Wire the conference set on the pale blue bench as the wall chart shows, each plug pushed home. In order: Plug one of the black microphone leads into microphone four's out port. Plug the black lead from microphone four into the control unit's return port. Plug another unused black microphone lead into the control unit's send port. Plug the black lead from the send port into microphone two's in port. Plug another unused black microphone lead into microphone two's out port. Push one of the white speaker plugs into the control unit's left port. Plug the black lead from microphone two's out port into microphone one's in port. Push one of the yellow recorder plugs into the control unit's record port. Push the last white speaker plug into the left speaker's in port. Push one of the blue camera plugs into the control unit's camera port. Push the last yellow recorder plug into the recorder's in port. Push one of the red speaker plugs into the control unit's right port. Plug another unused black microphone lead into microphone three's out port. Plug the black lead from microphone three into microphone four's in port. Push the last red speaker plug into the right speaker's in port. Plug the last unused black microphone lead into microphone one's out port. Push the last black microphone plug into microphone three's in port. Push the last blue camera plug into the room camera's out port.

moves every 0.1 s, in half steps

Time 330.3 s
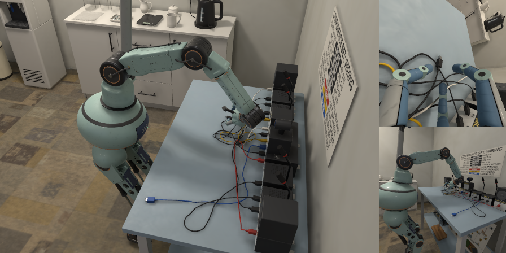C539 R556740572482558580578459547046t500469647i527515646m473516647e508643541

R494498533493494497500t500507498i492496498m508495497
R491500546488490497500t500503499i498499499m503498499
R488506553485488496500t500506499i493496498m507496498
R493520542485488496500t500499501i501500501m499500501
R497536527488490497500t500503499i495497499m504497499
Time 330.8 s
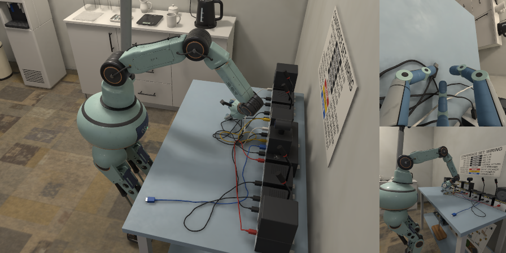C539 R554743583477567570572463559033t500475646i521512645m480512645e509638550

R499538513490494497500t500502501i500500502m500500502
R498532504t500503499i497499499m503498499
R500520500t500508497i491495496m510495496
R500514500t500501500i498499500m502499500
R500512500t500505499i493496498m507496498
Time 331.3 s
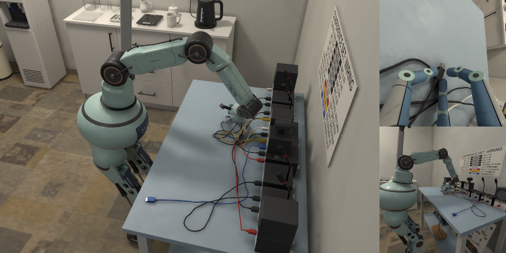C539 R553750584477569568571464561021t500480645i516509644m485509644e510642552

R500514500t500498502i502501502m498501502
R500510500t500497502i504502502m495503502
Rt500495503m492503503
Rt500495502i499499502m497501502
R502506499m498501501
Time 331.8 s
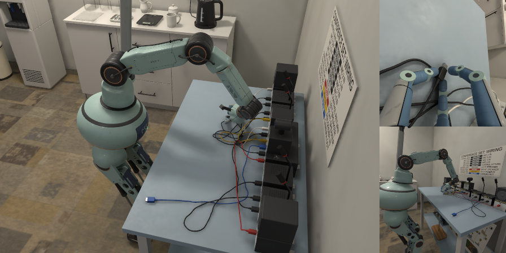C539 R553751584476570568571464561023t500482645i518510647m484510646e511643551

hold
Ri495497500
Rt500502500i494496497m505496498
Rt500507497i487493492m512492494
Rt500512495i483490489m518488490
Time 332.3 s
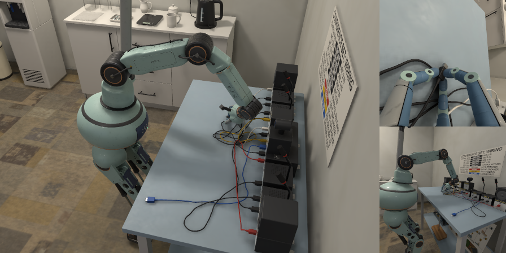C539 R553751584476569568571464561011t500484644i508504643m487509645e511643551

Rt500511495i487493491
R501504502i489494493
hold
hold
R500486500t500510496m513491492
R500464497500504500500t500509496i490495494
